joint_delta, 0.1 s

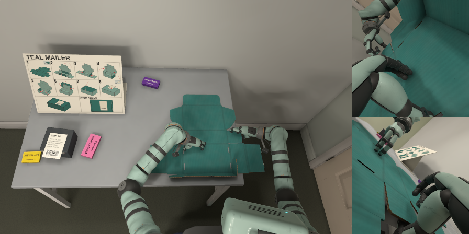R joints 48 20 7 64 108 -93 -46, 623 -150 786, 17 49 -85, 27 81 52, 28, tips 13 11 91, 13 67 92, 5 37 63. L joints 57 32 -33 85 103 -89 -17, 545 61 793, 2 -4 -100, -9 100 -4, 70, tips 13 2 104, 18 -81 106, 3 -81 105. Torso joints 169. Base. Camera 79 243 1974, 47 -8 -88, -3 -100 7

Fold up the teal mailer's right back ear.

R514514476534483495561500t500500500i499500500m501500500 L499493493486492500496497t502496502i500500500m499497502 T499 B500500500
